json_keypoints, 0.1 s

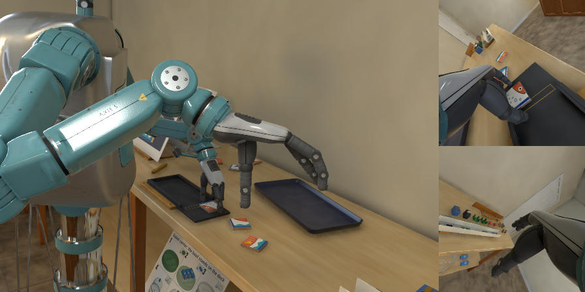R 411 -479 333, 36 -22 -91, 89 -21 40, 96, tips 15 -12 123, 21 106 124, 4 106 125. L 372 123 24, 0 0 -100, -50 87 0, 50, tips 15 -3 124, 15 -93 125, 6 -44 71. Base. Camera 245 -1034 572, 11 95 -29, 99 -10 7
{"right": {"points": [367.9, -452.6, 441.9, 359.3, -467.2, 309.7, 462.5, -491.6, 356.5], "thumb": [15.1, -12.0, 123.1], "index": [21.2, 105.7, 124.2], "middle": [4.1, 106.3, 125.3]}, "left": {"points": [371.4, 122.2, 143.6, 353.9, 153.1, 23.7, 389.1, 92.0, 23.5], "thumb": [14.7, -2.7, 124.4], "index": [14.9, -92.6, 125.1], "middle": [6.4, -43.7, 71.3]}, "base": [0.0, 0.0, 0.000]}

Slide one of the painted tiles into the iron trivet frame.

{"right": {"points": [368.1, -452.6, 441.8, 359.5, -467.2, 309.6, 462.7, -491.6, 356.5], "thumb": [15.0, -12.0, 123.1], "index": [21.2, 105.6, 124.3]}, "left": {"points": [371.9, 116.6, 145.5, 354.2, 147.2, 26.9, 384.6, 94.5, 24.4], "thumb": [15.7, -10.7, 125.4], "index": [15.9, -82.6, 126.1], "middle": [6.4, -43.7, 72.3]}, "base": [-0.1, 0.1, 0.000]}
